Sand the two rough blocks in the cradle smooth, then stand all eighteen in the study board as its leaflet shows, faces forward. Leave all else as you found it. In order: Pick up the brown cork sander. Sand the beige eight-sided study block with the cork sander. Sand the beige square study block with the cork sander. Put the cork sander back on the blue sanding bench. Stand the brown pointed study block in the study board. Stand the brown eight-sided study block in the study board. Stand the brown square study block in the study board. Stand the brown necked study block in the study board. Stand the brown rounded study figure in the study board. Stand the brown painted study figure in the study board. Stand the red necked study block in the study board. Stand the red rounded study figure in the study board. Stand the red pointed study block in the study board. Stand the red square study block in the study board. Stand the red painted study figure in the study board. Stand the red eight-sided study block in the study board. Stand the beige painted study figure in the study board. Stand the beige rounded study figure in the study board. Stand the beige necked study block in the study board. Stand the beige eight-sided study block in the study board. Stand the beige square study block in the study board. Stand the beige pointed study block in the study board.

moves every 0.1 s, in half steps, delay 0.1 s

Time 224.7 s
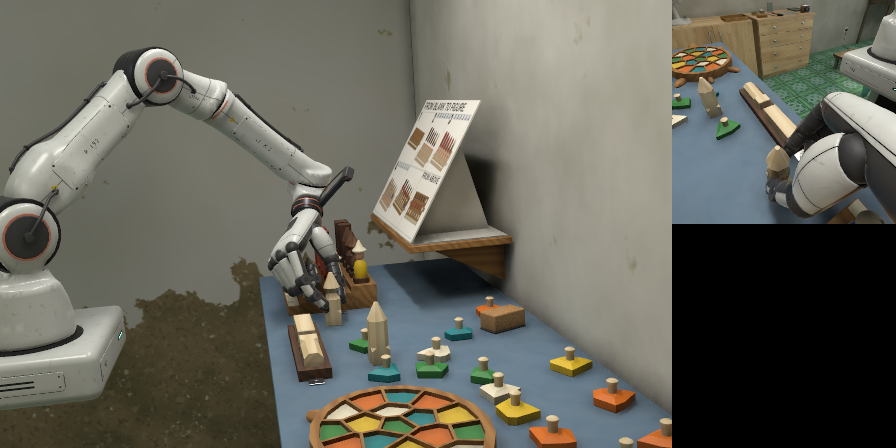C510 R490591606542583463434500425012t521543676i522590677m509562597r486557587l470557579e417484599

Rm500500496r500501496l500501497
R498486498
R498462500t502518495m500500496r500501496l500501497
R496436504m500500496r500501496l500501497
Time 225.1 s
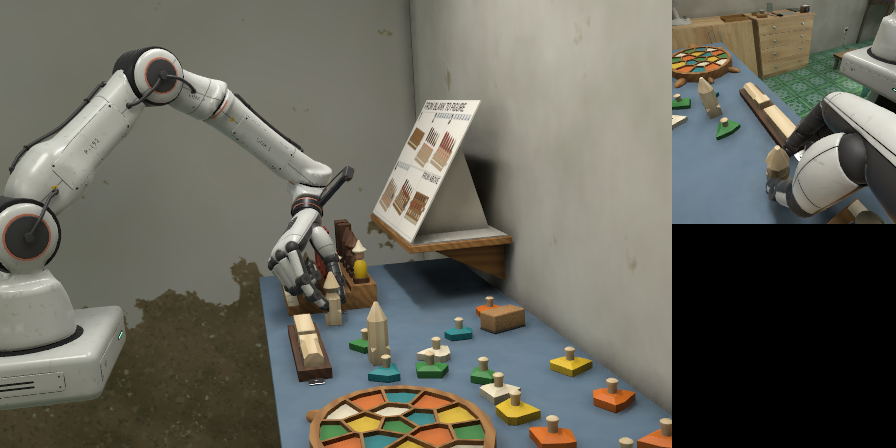C510 R490589606542583463434500425012t521543676i522590677m509562594r486558584l469558576e416482598

R494414510
R492404522m500501497r500502498l500500498
R488406536500498500500
R485416552
